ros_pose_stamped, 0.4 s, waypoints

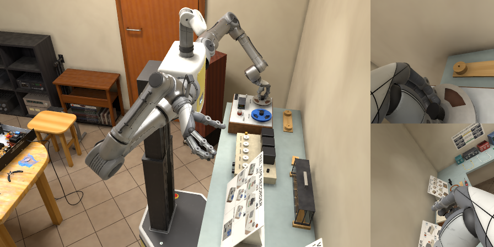R 258 -530 670, 91 -9 -39, -16 -97 -16, 104, tips 9 -10 133, 25 112 135, 7 113 135, -11 113 131. L 450 576 145, 0 0 -100, -76 -65 0, 23, tips 15 -28 135, 26 -68 136, 7 -68 135, -11 -46 60. Base. Camera 321 -1283 1305, -17 78 -61, 98 21 -1
right_pose: {position: {x: 0.2581, y: -0.5304, z: 0.6699}, orientation: {x: -0.827, y: 0.113, z: -0.550, w: 0.023}}
right_gripper: {position: 0.1037}
right_thumb: {thumb_x: 0.0088, thumb_y: -0.0100, thumb_z: 0.1331}
right_index: {index_x: 0.0249, index_y: 0.1122, index_z: 0.1349}
right_middle: {middle_x: 0.0065, middle_y: 0.1127, middle_z: 0.1353}
right_ring: {ring_x: -0.0114, ring_y: 0.1131, ring_z: 0.1313}
left_pose: {position: {x: 0.4497, y: 0.5757, z: 0.1454}, orientation: {x: -0.909, y: 0.418, z: -0.002, w: 0.000}}
left_gripper: {position: 0.0235}
left_thumb: {thumb_x: 0.0148, thumb_y: -0.0281, thumb_z: 0.1346}
left_index: {index_x: 0.0257, index_y: -0.0676, index_z: 0.1359}
left_middle: {middle_x: 0.0070, middle_y: -0.0678, middle_z: 0.1355}
left_ring: {ring_x: -0.0112, ring_y: -0.0463, ring_z: 0.0600}
base: {forward: 0.0000, left: 0.0000, turn_left: 0.000}

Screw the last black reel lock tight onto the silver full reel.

right_pose: {position: {x: 0.2578, y: -0.5307, z: 0.6698}, orientation: {x: -0.827, y: 0.114, z: -0.550, w: 0.023}}
right_thumb: {thumb_x: 0.0088, thumb_y: -0.0099, thumb_z: 0.1331}
left_pose: {position: {x: 0.4506, y: 0.5756, z: 0.1455}, orientation: {x: -0.977, y: 0.212, z: 0.001, w: -0.003}}
left_gripper: {position: 0.0366}
left_thumb: {thumb_x: 0.0146, thumb_y: -0.0240, thumb_z: 0.1346}
left_index: {index_x: 0.0257, index_y: -0.0759, index_z: 0.1358}
left_middle: {middle_x: 0.0070, middle_y: -0.0771, middle_z: 0.1346}
left_ring: {ring_x: -0.0112, ring_y: -0.0433, ring_z: 0.0670}
base: {forward: 0.0000, left: -0.0001, turn_left: 0.000}
